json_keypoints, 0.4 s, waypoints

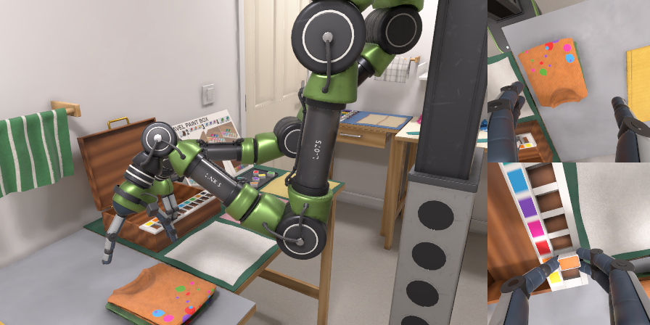R 614 142 86, -1 0 -100, -99 16 1, 23, tips 0 -20 144, 12 19 146, -12 21 145. L 417 401 193, 0 0 -100, 34 94 0, 126, tips 0 75 145, 12 -74 147, -12 -74 147. Base. Camera -168 873 640, 52 -78 -34, -84 -54 -2
{"right": {"points": [615.6, 142.1, 205.8, 635.5, 138.6, 85.6, 592.8, 145.8, 86.1], "thumb": [0.0, -20.4, 144.2], "index": [11.5, 19.4, 145.5], "middle": [-11.5, 20.5, 145.5]}, "left": {"points": [417.1, 401.0, 312.8, 442.4, 469.1, 192.6, 392.1, 331.9, 193.1], "thumb": [0.0, 75.2, 145.4], "index": [11.5, -74.1, 146.5], "middle": [-11.5, -74.1, 146.5]}, "base": [0.0, 0.0, 0.000]}

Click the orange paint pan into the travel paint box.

{"right": {"points": [617.7, 145.4, 205.4, 629.5, 143.3, 85.2, 601.4, 147.9, 85.7], "thumb": [0.0, -3.2, 138.1], "index": [11.5, 1.4, 138.7], "middle": [-11.5, 5.2, 140.3]}, "left": {"points": [417.4, 401.1, 312.6, 442.6, 469.3, 192.4, 392.3, 332.1, 192.8]}}
